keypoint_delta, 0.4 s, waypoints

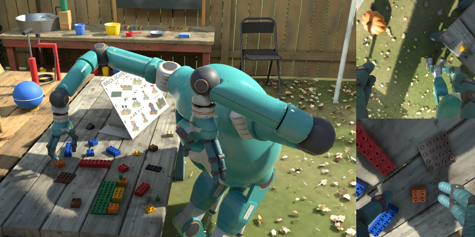R -461 815 1386, -3 100 -4, -63 -5 -78, 73, tips 0 -46 146, 12 45 147, -12 45 147. L 65 562 898, 0 100 0, -56 0 83, 126, tips 0 75 145, 12 -74 147, -12 -74 147. Base. Camera 887, 0 43 90, 100 0 0

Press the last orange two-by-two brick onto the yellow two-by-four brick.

R480511509501501503496500496t500500500i500500500m500501500 L500499500501501500501501500 B500500500
